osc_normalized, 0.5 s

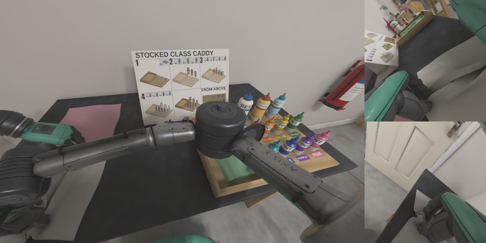R 272 310 15, 1 0 -100, -8 100 0, 10, tips 16 33 124, 21 57 125, 4 59 125, -13 55 122, -28 56 109. L 460 314 15, 1 -1 -100, -8 100 -1, 7, tips 15 -36 123, 21 -57 125, 4 -60 125, -13 -54 122, -28 -56 109. Base. Head -9 31. Camera 182 -14 400, 71 -13 -69, -15 -99 3

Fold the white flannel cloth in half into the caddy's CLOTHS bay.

[-0.001, 0.001, 0.007, 0.000, 0.000, 0.000, 1.00, 0.006, 0.113, -0.033, -0.004, -0.060, -0.017, 0.000, -0.037, -0.006, 0.000, -0.009, -0.002, -0.001, -0.007, 0.000, 0.000, 0.000, 0.000, 0.000, 0.000, 0.000, 0.99, 0.014, -0.098, -0.028, 0.000, 0.051, -0.014, 0.000, 0.036, -0.011, 0.000, 0.006, 0.000, 0.000, 0.006, 0.000, 0.000, 0.000, 0.000, 0.000, 0.000]
